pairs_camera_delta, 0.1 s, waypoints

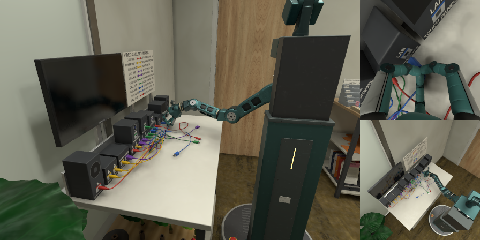R -95 20 1399, -56 68 49, 82 54 19, 0, tips 0 -6 135, 8 5 138, -9 5 138. Base. Camera 535, -1 -94 -35

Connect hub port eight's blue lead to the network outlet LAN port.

position x=+3 y=+0 z=-1 rotation rx=+0.1 ry=-0.1 rz=+0.0 grip=+6 thumb thumb_x=+0 thumb_y=+12 thumb_z=-10 index index_x=-22 index_y=-13 index_z=-21 middle middle_x=+21 middle_y=-12 middle_z=-20 | base forward=+0 left=+0 turn_left=+0.0
